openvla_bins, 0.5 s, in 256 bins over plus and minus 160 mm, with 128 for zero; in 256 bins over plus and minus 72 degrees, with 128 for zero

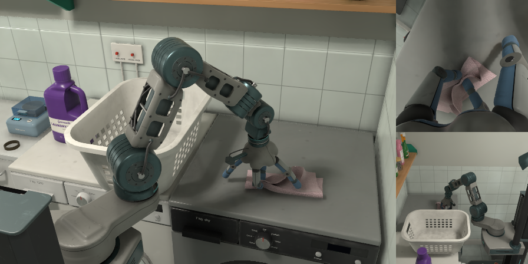R 192 150 1269, 13 78 61, 32 -62 71, 8, tips 0 -13 157, 111 0 148, 0 13 156, -111 0 148. Camera 811, -3 -86 -51

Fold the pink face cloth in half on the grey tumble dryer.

127 129 125 128 127 128 48 128 119 129 136 128 122 128 137 129 120 128 122
